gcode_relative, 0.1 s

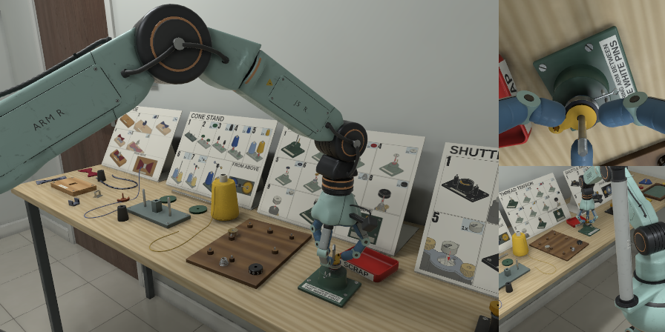R 576 -162 61, -1 0 -100, -73 68 1, 30, tips 0 -23 132, 20 12 132, -20 11 133. Camera 20 -565 459, 62 74 -28, 76 -65 -2

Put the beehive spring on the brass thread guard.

G91 G1 X-0.1 Y0.1 Z13.4 A0.0 B0.0 C0.0 S28.4
